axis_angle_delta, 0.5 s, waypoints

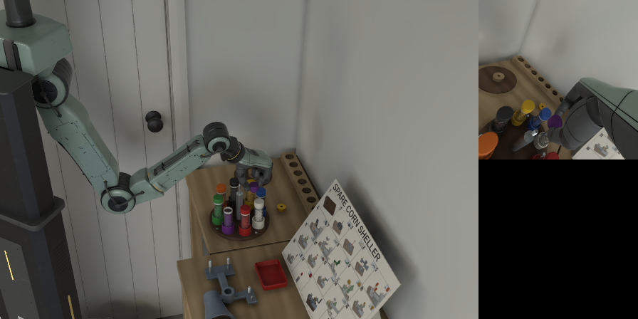R 424 -437 160, 4 -3 -100, 79 -62 5, 14, tips 19 32 148, 21 75 150, 8 53 76, -14 50 68. Base. Camera -1024 -1097 1415, 72 36 -59, 45 -89 1

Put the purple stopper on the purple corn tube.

position: -7.8 4.8 -2.8; rotation: 0.14 0.25 0.96 1.5; gripper: 0.0; thumb: 0.1 1.5 -0.4; index: 0.2 -1.5 -0.4; middle: 0.0 0.0 0.0; ring: 0.0 0.2 -0.1
base: 0.0 0.0 0.0
